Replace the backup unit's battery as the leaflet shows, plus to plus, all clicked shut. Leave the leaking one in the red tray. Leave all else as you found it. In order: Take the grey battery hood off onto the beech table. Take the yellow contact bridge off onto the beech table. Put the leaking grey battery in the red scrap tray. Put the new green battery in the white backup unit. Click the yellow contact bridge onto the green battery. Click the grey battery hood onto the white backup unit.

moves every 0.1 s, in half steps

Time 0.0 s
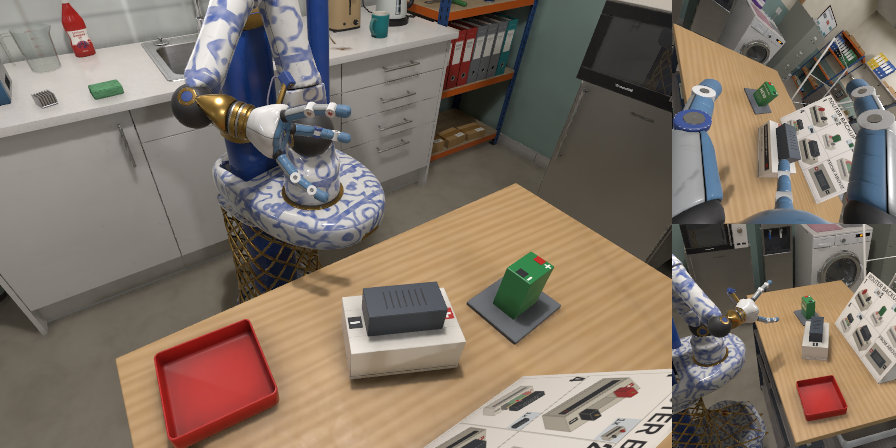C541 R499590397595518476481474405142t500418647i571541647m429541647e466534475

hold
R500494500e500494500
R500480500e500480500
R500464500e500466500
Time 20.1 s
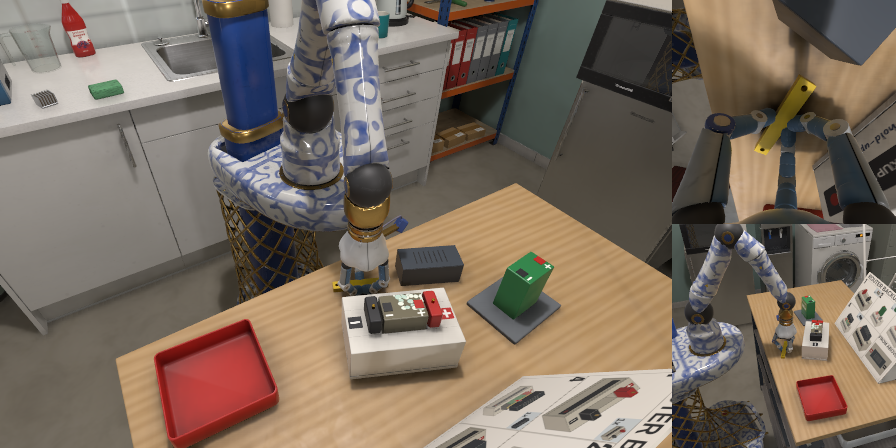C541 R510656381499600505512506401011t500481644i505509642m495509641e499526421

hold
R500504500t500512495i489490492m511490492
R500500500t500501500i499500500m501500500
Rt500499500i501500500m499500500
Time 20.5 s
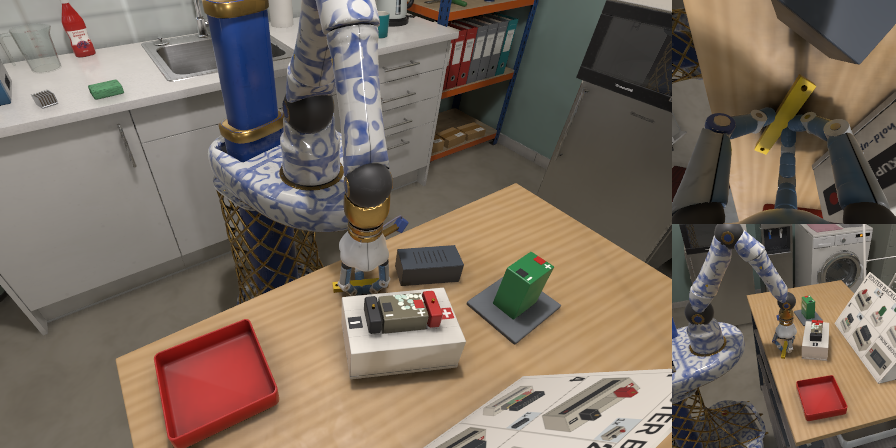C541 R510656381499600505512505401013t500481644i506510642m494511642e499526421

Rt500499500i501500500m499500500
Rt500498499i501500499m499500499
Rt500498500i501500500m499500500
Rt500498500m499500499
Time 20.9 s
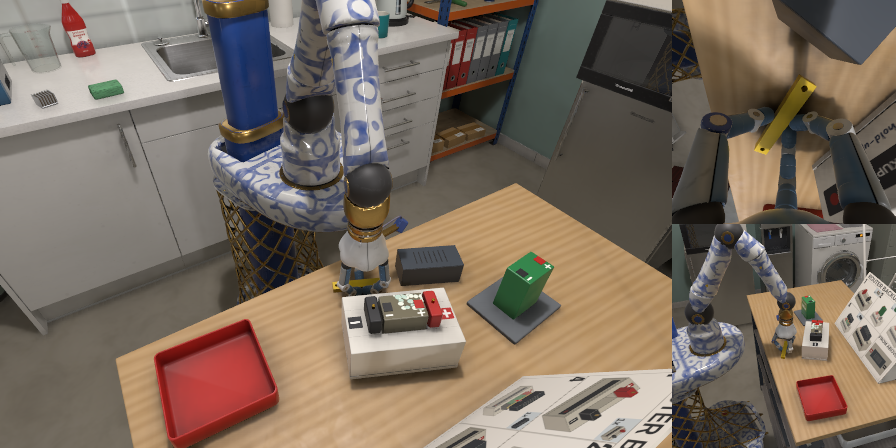C541 R510656381499600505512505401016t500479643i508511642m493511642e499526421

hold
Ri501499500m499499500
R500494500
R500482500t500498500i501499499
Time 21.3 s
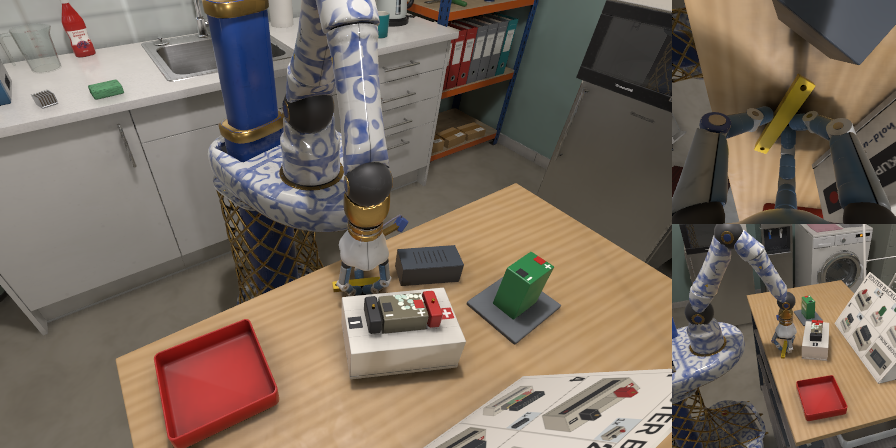C541 R510655381499600505512505401017t500477644i508511642m492511642e499526422

R500460500t500499500
R500432500t500501500
R502410498498500500500t500500501i506502502m494502502
R503396494496502498500t500499502i510502504m491502503
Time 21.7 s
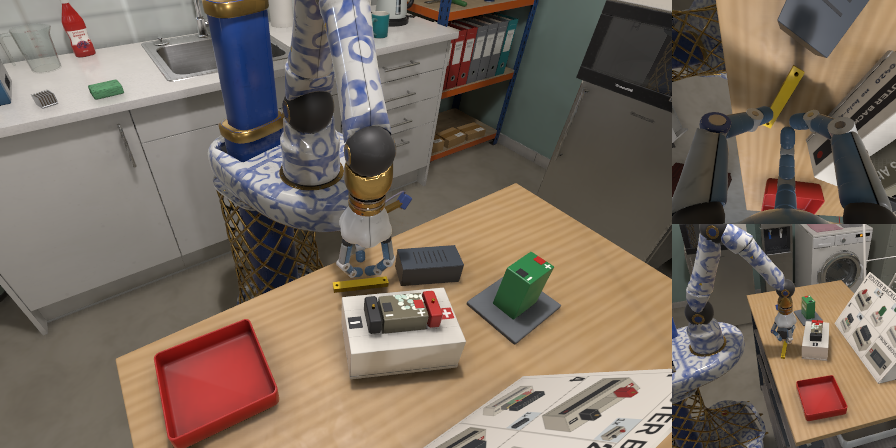C541 R510643381500600504512504401018t500477644i510511642m490511642e495521432

R506394483492502497500i510502504m490502504
R513398470483500494500t500499502i508501503m492501503
R518414460475500491500t500499501
R521438449469500489500i503501501m497500501
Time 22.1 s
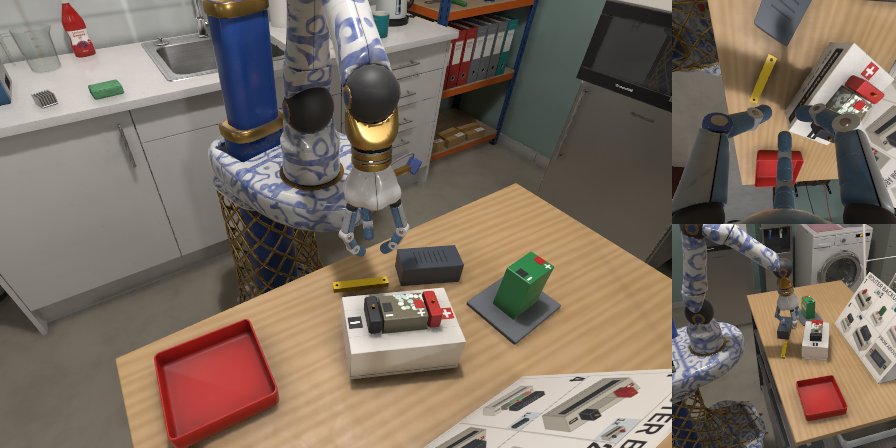C541 R512622375504600491511491401032t500476646i520512646m480513646e489517446

R524462443464500488500t500494500i506503500m494502500
R526482443464500488500t500489500i510505500m490505500
R526492443464500488500t500485500i514508500m486508500
R524498441462500486500t500483500i516509500m484509500
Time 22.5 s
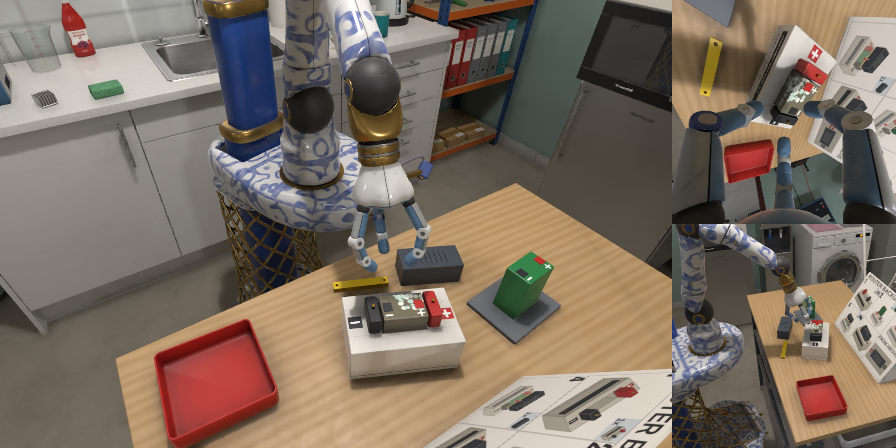C541 R519616360513592464509462408058t500462647i532518646m469518647e488516448

R524502443462500486500t500485500i514508500m486508500
R522502447466500488500
R519502458471500491500
R513500470479500492500
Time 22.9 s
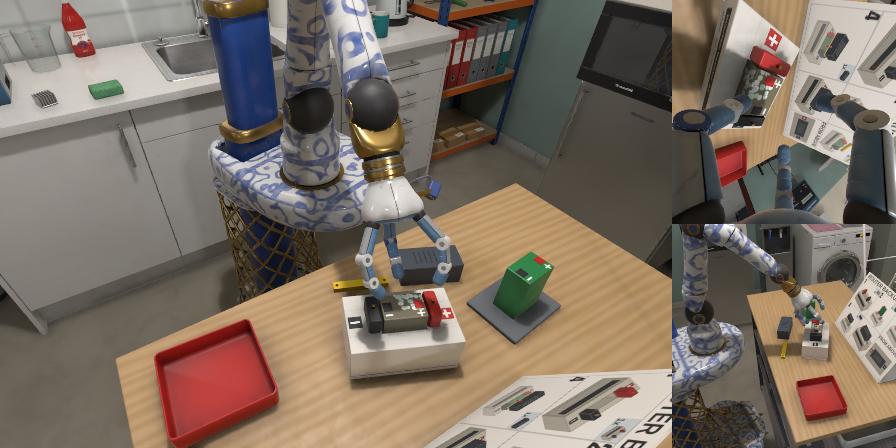C541 R522617349519582445506444418082t500450647i542525646m458524646e490517445

R506500485487500495500
R501500494
hold
hold
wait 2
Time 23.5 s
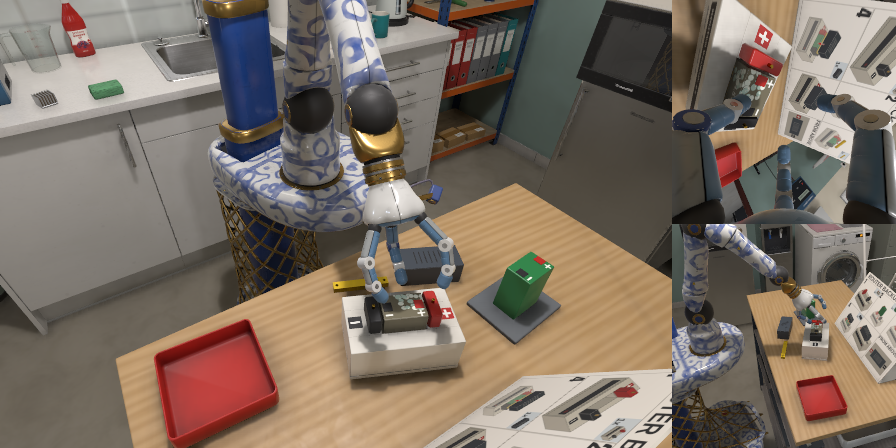C541 R523616347521578441504439421083t500450646i543525646m457525646e490517444

R500502498504500502500
R502506498510500503500
R502510498519500506500
R502514498527500511500
